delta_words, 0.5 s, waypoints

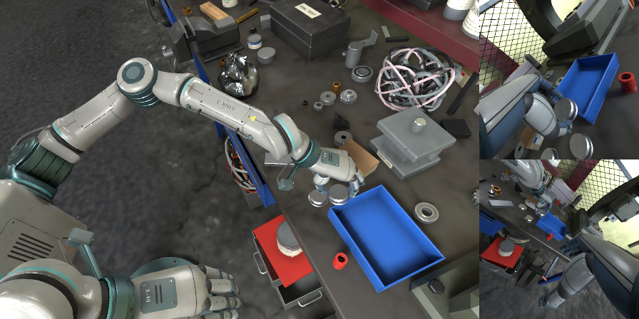R -130 441 65, 0 100 0, 97 0 25, 93, tips 15 -10 122, 21 103 119, 4 105 123, -13 105 119, -28 101 98. L 155 588 302, 18 98 -5, -97 18 18, 42, tips 15 -16 122, 24 -75 123, 6 -72 123, -8 -29 69, -17 -31 61. Camera 683, -12 81 57, 99 14 0

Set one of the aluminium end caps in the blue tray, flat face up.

R near 1 tipaway 0 L right 75 down 2 near 75 tipnear 1 tipright 7 close 15t500493499i500502499m500505499r500500499l500500501
